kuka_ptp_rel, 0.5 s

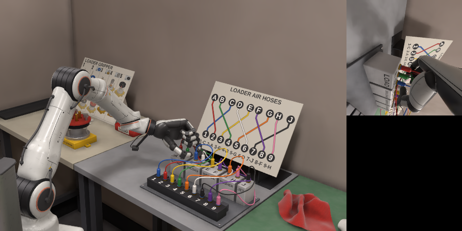R joints 14 31 100 -113 69 36, 615 -397 114, -40 -82 -40, 89 -45 4, 13, tips 24 42 155, 24 92 156, 9 61 102, -15 59 89, -30 56 79. Torso joints 466. Base. Camera -938 -658 890, 91 21 -36, 23 -97 2

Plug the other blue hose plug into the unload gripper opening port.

PTP_REL {A1 -5.72, A2 -6.46, A3 -2.42, A4 6.35, A5 5.69, A6 -12.00}
GRIP(25.3)
SET_thumb({thumb_x -0.5, thumb_y -0.8, thumb_z 0.4})
SET_index({index_x -0.4, index_y -1.2, index_z 0.0})
SET_middle({middle_x 0.4, middle_y -0.1, middle_z 2.6})
SET_ring({ring_x 0.1, ring_y -1.1, ring_z 4.7})
SET_little({little_x 0.3, little_y -0.7, little_z 4.1})
